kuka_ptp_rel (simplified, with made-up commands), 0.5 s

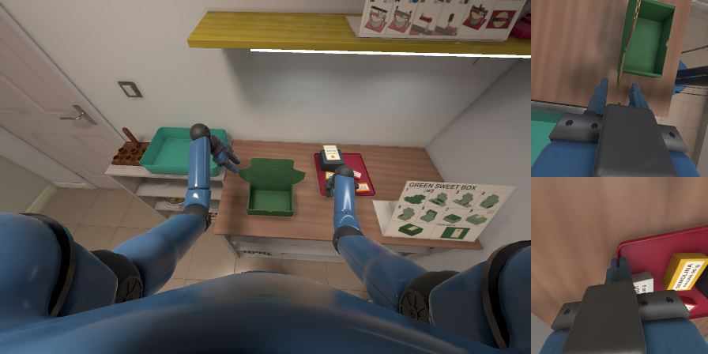R joints 12 22 63 0 -81 -105, 573 -317 877, 7 -1 -100, 100 6 7, 3. L joints 7 29 83 32 -113 -85, 591 167 1072, -1 -49 -87, -100 0 1, 40. Torso joints 821. Base. Camera 103 2 1734, 55 3 -83, 5 -100 0

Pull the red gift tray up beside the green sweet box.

R: PTP_REL {A1 -3.15, A2 -13.07, A3 18.12, A4 -0.20, A5 -5.00, A6 3.21}
R: GRIP(3.6)
L: PTP_REL {A1 -0.10, A2 -0.13, A3 0.35, A4 -0.01, A5 -0.10, A6 0.16}
SET_base({forward -0.3, left 0.1, turn_left 0.03})
